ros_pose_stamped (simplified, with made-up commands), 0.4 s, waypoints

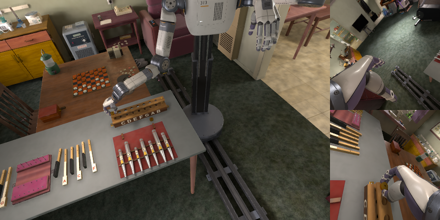R 441 -645 911, 0 -2 -100, -20 -98 1, 15, tips 8 34 123, 26 61 124, 10 67 125, -10 43 57, -22 41 52. L 574 88 1416, 0 0 -100, -100 0 0, 96, tips 15 12 123, 21 -106 124, 4 -106 125, -13 -107 122, -28 -104 102. Base. Camera 1266 -223 1816, -67 -7 -74, 1 100 -10
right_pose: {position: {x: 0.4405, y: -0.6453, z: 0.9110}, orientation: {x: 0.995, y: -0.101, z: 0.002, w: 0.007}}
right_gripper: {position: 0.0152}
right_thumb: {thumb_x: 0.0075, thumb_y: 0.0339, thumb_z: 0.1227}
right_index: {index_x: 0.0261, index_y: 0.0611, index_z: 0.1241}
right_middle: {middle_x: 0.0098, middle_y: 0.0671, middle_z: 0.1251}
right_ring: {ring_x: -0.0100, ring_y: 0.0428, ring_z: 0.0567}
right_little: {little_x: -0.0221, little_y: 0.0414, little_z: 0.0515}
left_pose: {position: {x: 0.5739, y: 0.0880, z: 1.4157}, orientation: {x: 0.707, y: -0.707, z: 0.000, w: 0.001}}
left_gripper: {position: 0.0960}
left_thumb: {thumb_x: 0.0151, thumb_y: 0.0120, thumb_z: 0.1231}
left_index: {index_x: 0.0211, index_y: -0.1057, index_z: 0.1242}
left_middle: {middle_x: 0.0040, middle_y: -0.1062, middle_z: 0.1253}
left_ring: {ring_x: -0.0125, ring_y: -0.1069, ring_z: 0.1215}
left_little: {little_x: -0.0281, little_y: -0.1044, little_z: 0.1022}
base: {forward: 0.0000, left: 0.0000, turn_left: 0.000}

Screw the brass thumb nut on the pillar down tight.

right_pose: {position: {x: 0.4371, y: -0.6465, z: 0.9112}, orientation: {x: 0.994, y: -0.108, z: 0.000, w: 0.002}}
right_gripper: {position: 0.0134}
right_thumb: {thumb_x: 0.0069, thumb_y: 0.0323, thumb_z: 0.1221}
right_index: {index_x: 0.0253, index_y: 0.0628, index_z: 0.1237}
right_middle: {middle_x: 0.0067, middle_y: 0.0685, middle_z: 0.1250}
right_ring: {ring_x: -0.0100, ring_y: 0.0421, ring_z: 0.0574}
right_little: {little_x: -0.0217, little_y: 0.0414, little_z: 0.0518}
left_pose: {position: {x: 0.5721, y: 0.0879, z: 1.4164}, orientation: {x: 0.707, y: -0.707, z: 0.000, w: 0.000}}
base: {forward: 0.0001, left: 0.0000, turn_left: 0.000}
